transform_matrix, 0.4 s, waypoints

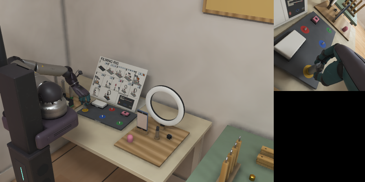R 456 193 810, 0 0 -100, 13 -99 0, 16, tips 12 30 124, 23 62 126, 5 60 125, -10 41 57, -21 40 52. Base. Camera -679 -1016 1781, 72 50 -47, 58 -81 2
matrix: 0.992 0.127 0.001 0.456 0.127 -0.992 0.002 0.193 0.002 -0.001 -1.000 0.810; gripper: 0.016; thumb: 0.012 0.030 0.124; index: 0.023 0.062 0.126; middle: 0.005 0.060 0.125; ring: -0.010 0.041 0.057; little: -0.021 0.040 0.052
base: 0.000 0.000 0.000

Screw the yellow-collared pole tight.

matrix: 0.605 -0.796 0.001 0.458 -0.796 -0.605 -0.006 0.193 0.006 0.002 -1.000 0.812; gripper: 0.001; thumb: 0.019 0.052 0.117; index: 0.022 0.052 0.122; middle: 0.005 0.052 0.122; ring: -0.010 0.042 0.056; little: -0.021 0.041 0.051
